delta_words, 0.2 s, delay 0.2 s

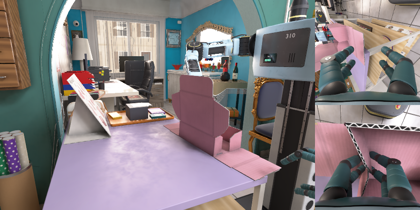R 168 312 781, 0 100 0, 53 0 -85, 0, tips 18 -4 131, 19 10 131, -19 4 130, -19 -11 130. L 381 303 440, -45 58 68, 26 81 -52, 59, tips 19 38 131, 19 -38 131, -19 -38 131, -19 38 131. Base. Camera 1130, 0 23 97, 100 1 0

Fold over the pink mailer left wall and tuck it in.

R left 1 down 11 away 1 tipaway 0t500507497i500487495m500492496r500509497 L left 16 down 80 away 29 tipaway 1 ccw 1 tipright 1t500500500i500500500r500500500 B500500500
